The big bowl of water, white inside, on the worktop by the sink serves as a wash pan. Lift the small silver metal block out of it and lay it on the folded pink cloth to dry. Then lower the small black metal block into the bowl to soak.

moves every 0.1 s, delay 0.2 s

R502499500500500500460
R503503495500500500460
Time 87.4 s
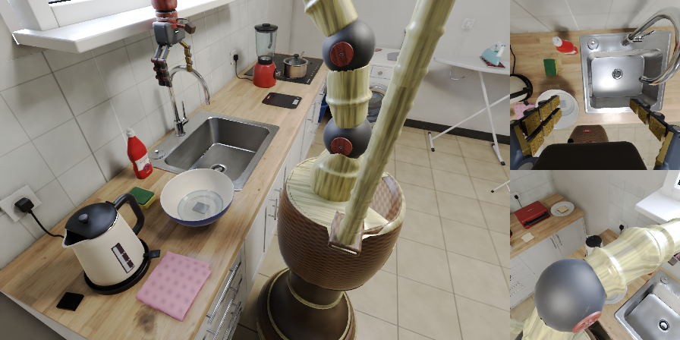C540 R433586474500600500537500593132e523497423

R504510488500500500460
R507519478
R509528469
R511534464500500501460
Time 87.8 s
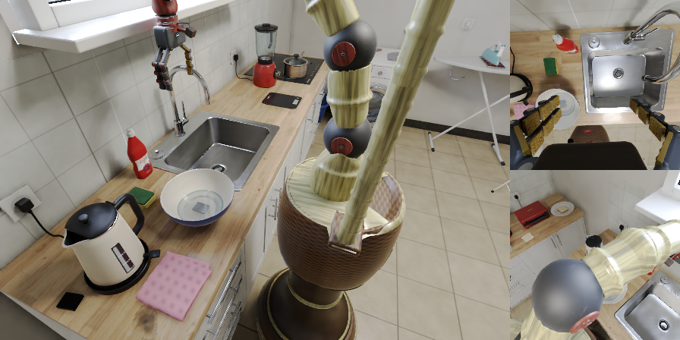C540 R433589470500600500537500593132e523497422

R511537461500500501460
R511538461500500500460
R511539462499500500460
R511539463499499500463
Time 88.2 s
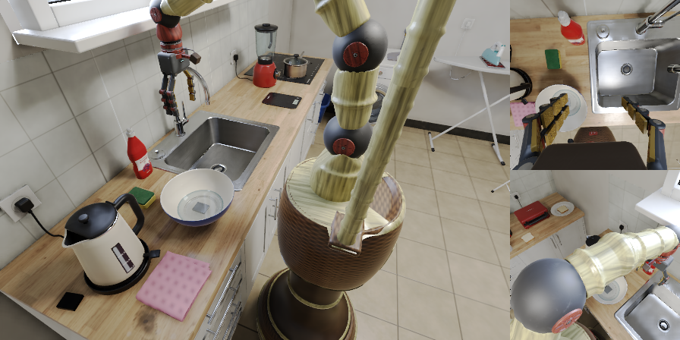C540 R438605455500600501537499593103e527496417

R511538463
R512538462
R512539462
R512539463
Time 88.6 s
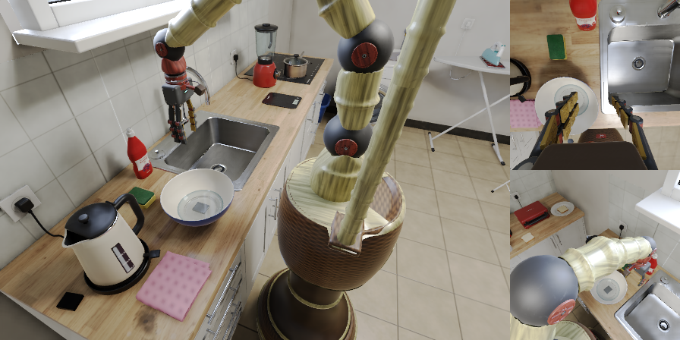C540 R442622439501600501537499593066e526497413

R511540464
R511540465
R511541465
R511541467
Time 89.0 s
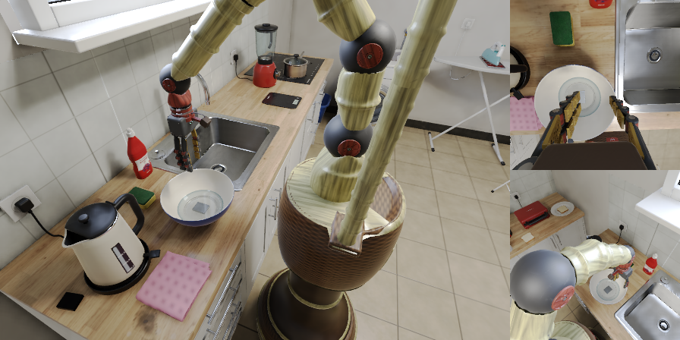C540 R446639423501600501537499593061e523500409

R510540469
R508534476
R506526485
R503515493
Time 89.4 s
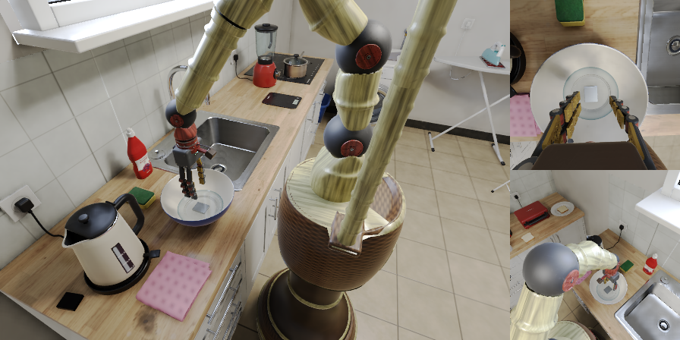C540 R450657409501600501536499593061e515505405

hold
hold
hold
hold
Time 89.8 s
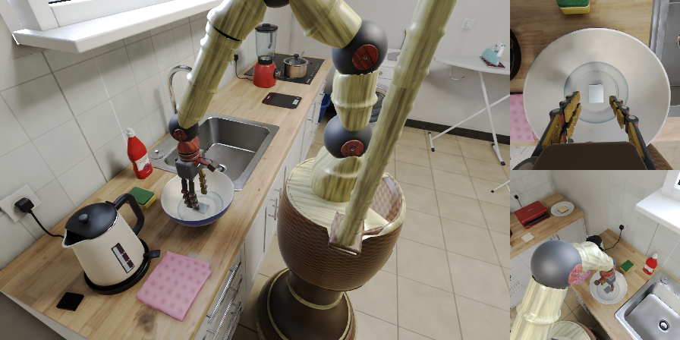C540 R450663406500600500537500593061e510508403

hold
R501497501
R502497501
hold
hold
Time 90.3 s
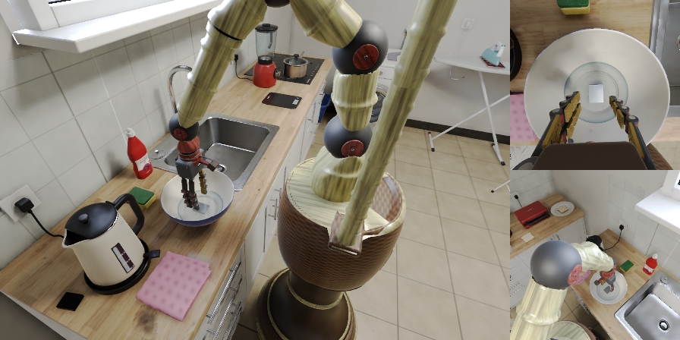C540 R450663407500600500536500593061e511508403

hold
R501508501500501501500
R500517502500503501500
R501521502500503500500
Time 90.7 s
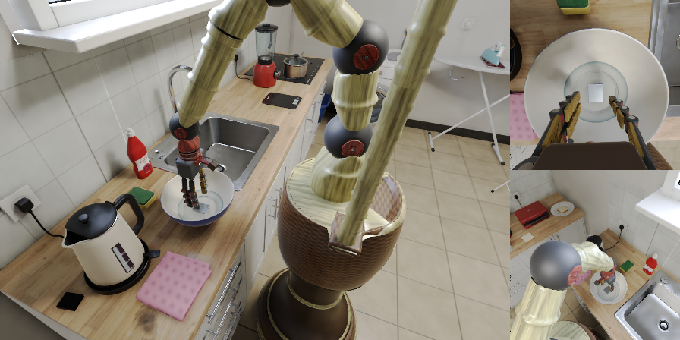C540 R451663407500600500537500593061e511508403

R500519501500503500466
R502515501
R501509501500501501500
R501504501
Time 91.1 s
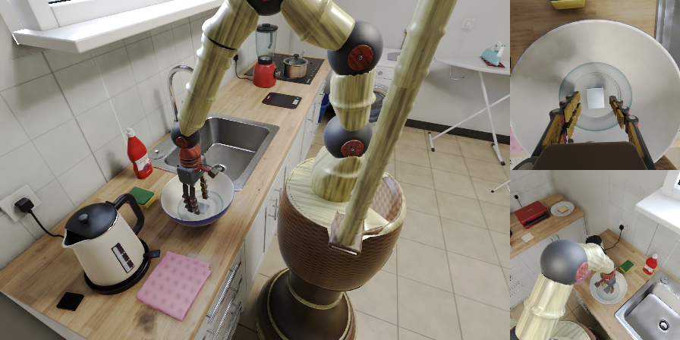C540 R450671407500600500540500592061e505513404

hold
hold
hold
hold
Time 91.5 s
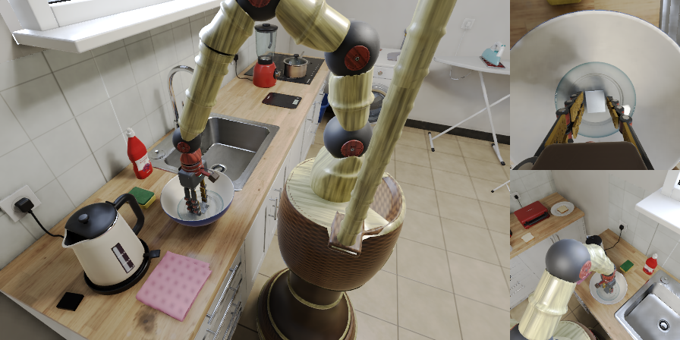C540 R450674407500600500541500591043e503515404

hold
R502489500
R502479499500501500500
R501469497500503500500
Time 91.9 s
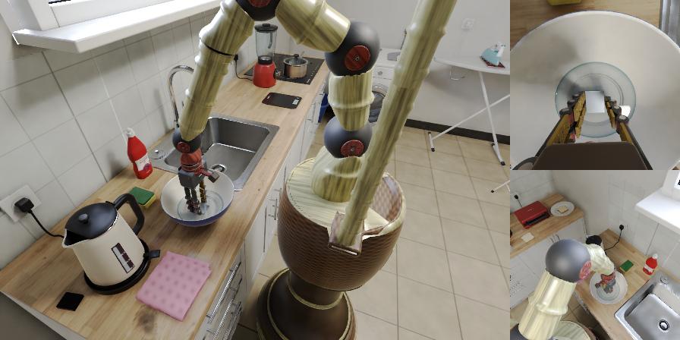C540 R450674407500600500541500591039e503515404

R500463493500506500500
R499456485500510500500
R498453477499513499500
R496457468499515499500
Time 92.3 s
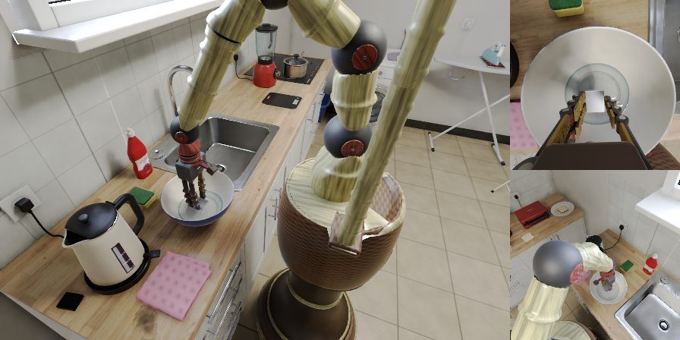C540 R450663406499600500545500589039e511508403

R495465460499516499500
R494475454500516500500
R494482450499517500500
R494490447499518500500
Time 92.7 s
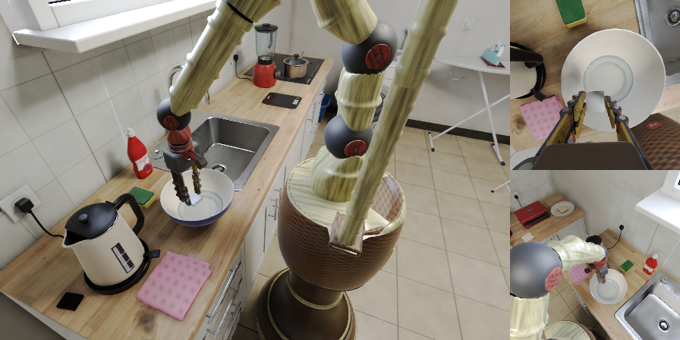C540 R448646393500600500563500578039e521501397

R494497447499518500500
R494505447499517500500
R495510448498517500500
R496516449498517500500
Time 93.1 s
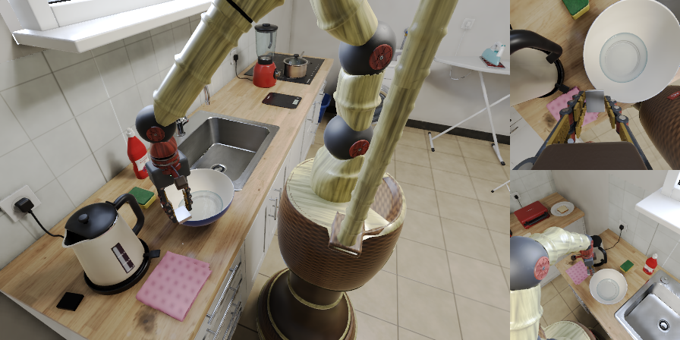C540 R445641371500600501580499560039e520501389

R496522452499516501500
R496528458499514501500
R497532466499512501500
R499529479498509500500
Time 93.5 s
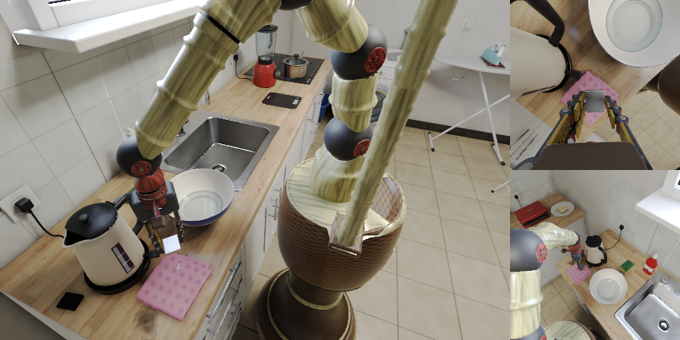C540 R443648350500600501592499539039e513507379

R500522491498506500500
R500510498499503501500
R502503501
hold
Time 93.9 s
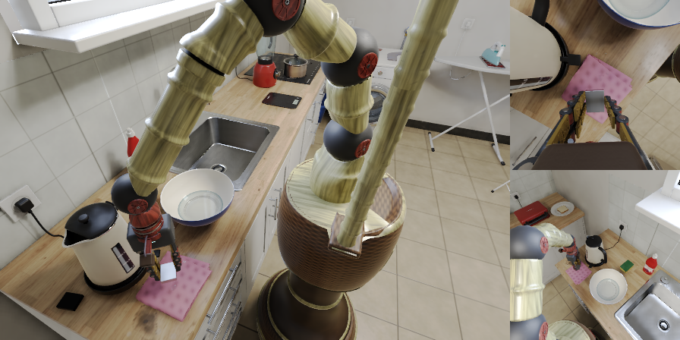C540 R441660339501600500597499526039e506514372

R502499500
hold
hold
R501507501
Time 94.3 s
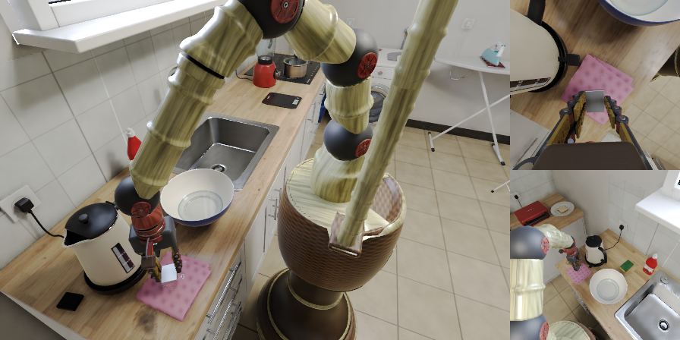C540 R442661339500600500597500525039e505515371

R502515501
R502518501
R501515500
R501511500
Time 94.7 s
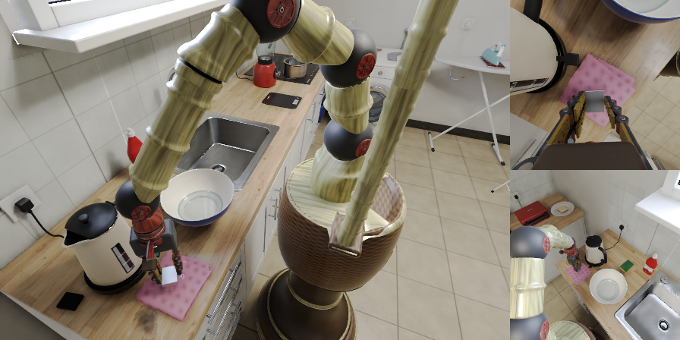C540 R442665339500600500597500525039e503517370

R502509501
hold
hold
R502499501500500500523
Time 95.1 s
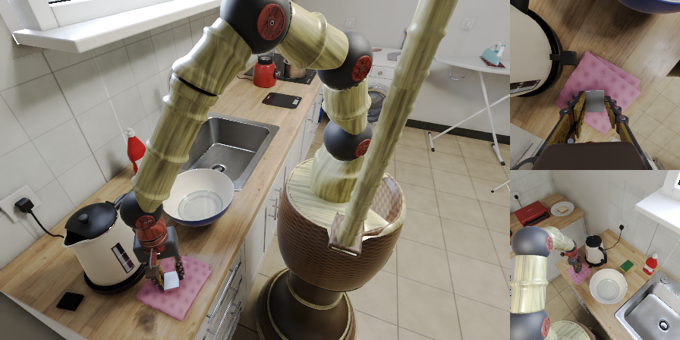C540 R441671339500600500597500525039e501520369

R502498501
hold
hold
hold
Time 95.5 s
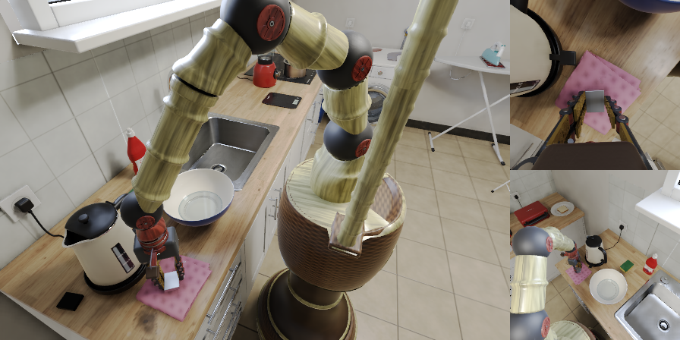C540 R441671339500600500597500525040e500520369

hold
R501498500
hold
hold
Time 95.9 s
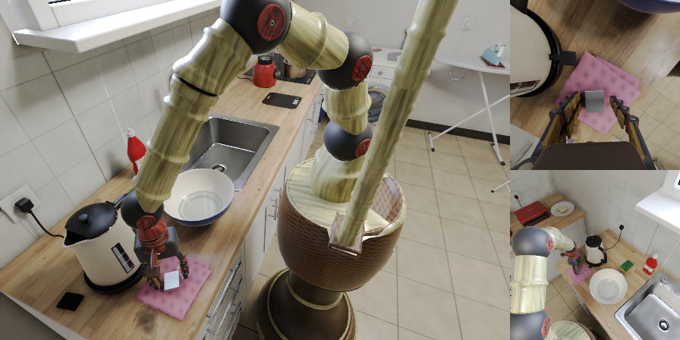C540 R442671339500600500597500525062e501520369

hold
hold
hold
R500489500499500500510
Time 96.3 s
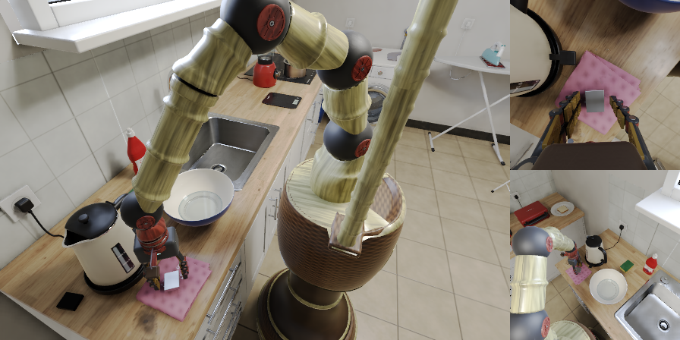C540 R441671339500600500597500525062e501520369

R497479498500501500500
R488470491501504501500
R480469482503506501500
R470475473505508501500
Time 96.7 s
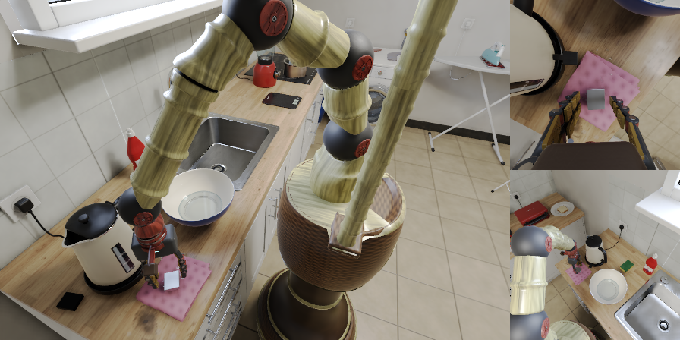C540 R441667339500600500597500524062e502518370

R464487468507510500500
R460496468507512500500
R457501472507512501500
R456503479507512501500
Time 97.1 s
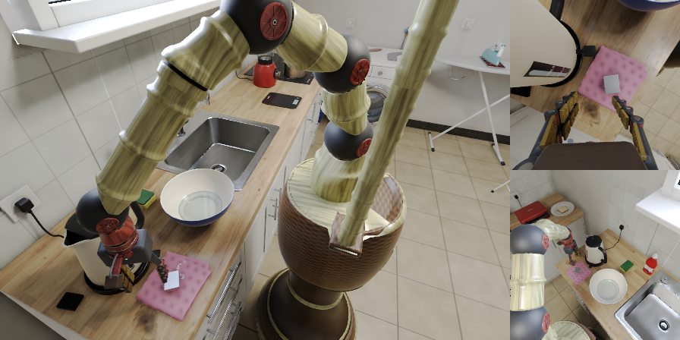C540 R429657328499600507599500513072e499521364

R454505485507512501500
R452507493506511501500
R450509500505509501500
R450510507503505501500
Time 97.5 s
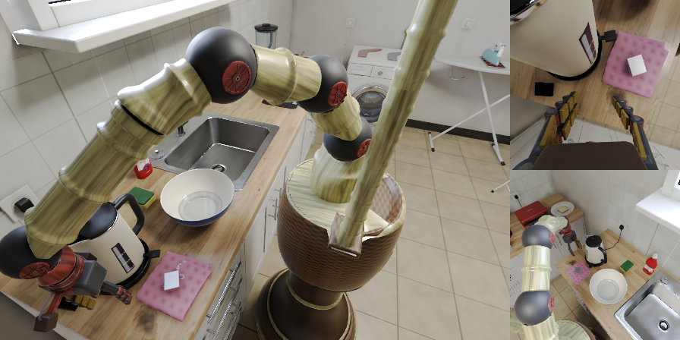C540 R410659318502598518600499495072e486537353

R451512512
R455513517
R460513518
R471512515
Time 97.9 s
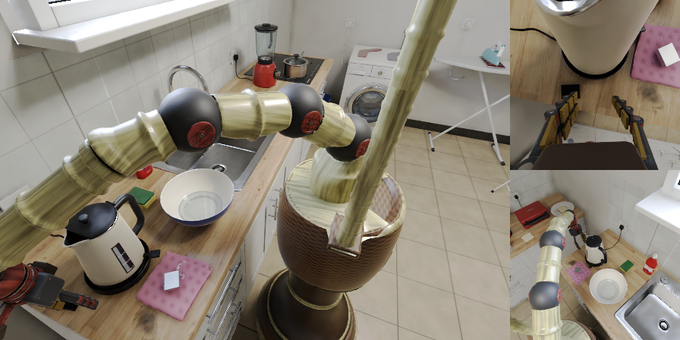C540 R388664319504597523599499486072e472558351

R483511510
R494506505
hold
hold
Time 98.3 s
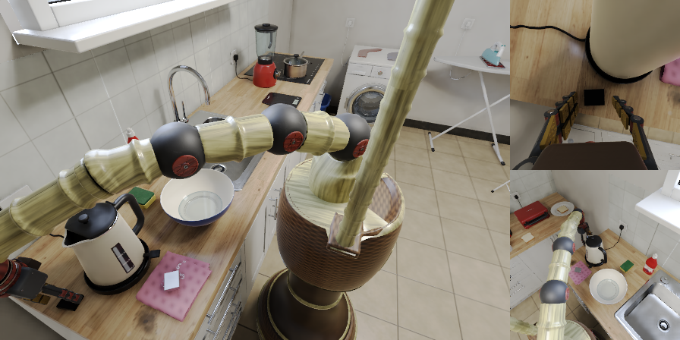C540 R374670325504597522599499486072e464575353

hold
hold
hold
hold
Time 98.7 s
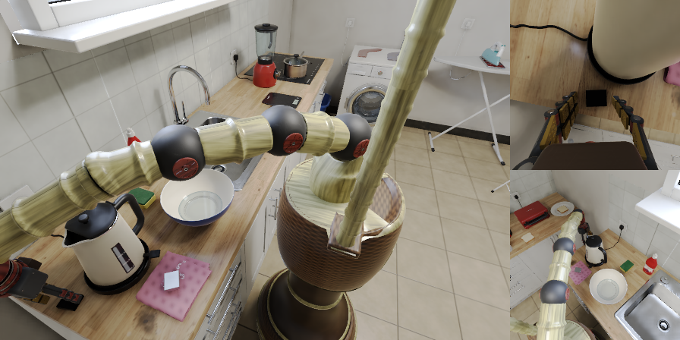C540 R374670325503597522599500486072e464575354

hold
R503497502
hold
hold
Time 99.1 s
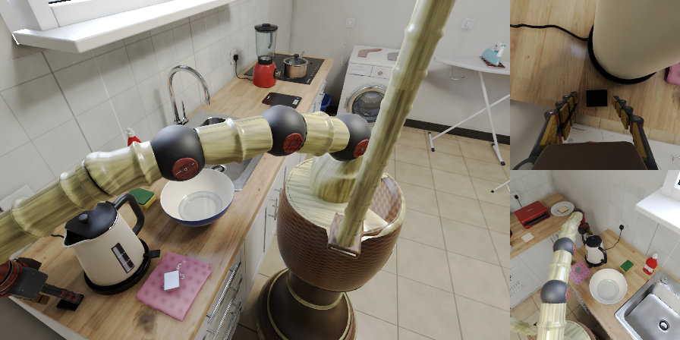C540 R373671325503597522599500486072e464575354

R503498501
R503501501
R504507500500501500500
R505510500500501500460
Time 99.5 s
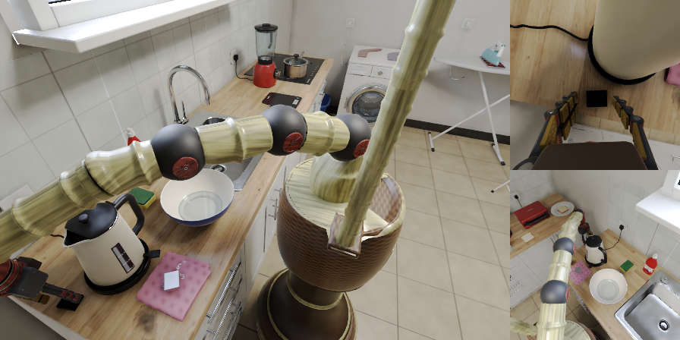C540 R374670325503597522599500487072e464575354

R504510500500501501460
R503505501500501501460
R504501502
R503498502500500500460
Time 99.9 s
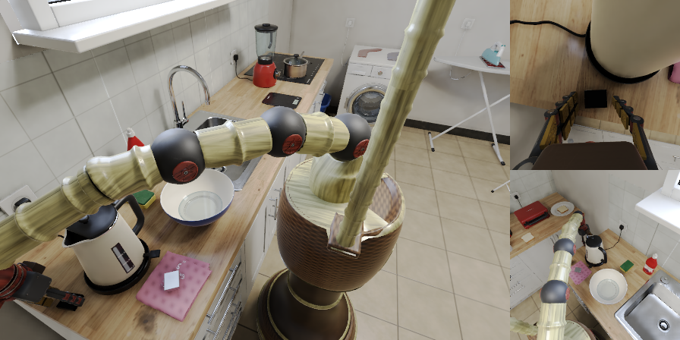C540 R374675325503597522599500485072e464577353

hold
hold
hold
hold
